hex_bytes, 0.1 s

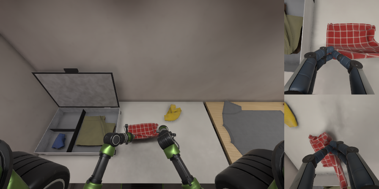R 142 840 257, 0 99 11, -14 11 -98, 0, tips 0 -6 146, 12 4 148, -12 5 148. L -101 840 256, -1 93 37, 100 1 0, 0, tips 0 9 145, 12 -3 146, -12 -3 146. Base. Head 0 52. Camera 1012, 0 79 62, 100 0 0

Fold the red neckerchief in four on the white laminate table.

81F7617828117FC829FFF8008008008008008008008008008B082E7AB7EE82A7F7FFF800800800800800800800800800800800800800800
